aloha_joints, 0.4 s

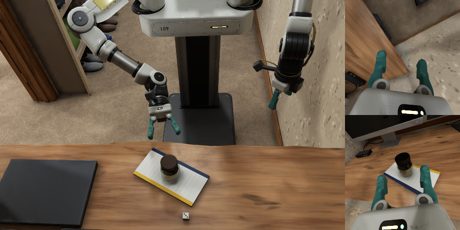R joints 54 98 52 115 -30 -56 117, 540 -94 849, 95 21 -22, 22 -98 0, 72. L joints 42 38 35 109 -32 43 -123, 449 264 910, 0 0 -100, -72 69 0, 66. Torso joints 670. Camera 1083 35 1590, -64 -11 -76, -7 99 -9
[0.731, 0.669, 0.607, 1.900, -0.553, 0.742, -2.138, 0.92, 0.940, 1.718, 0.914, 2.003, -0.525, -0.980, 2.036, 1.00, 0.670]

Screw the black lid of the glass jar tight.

done
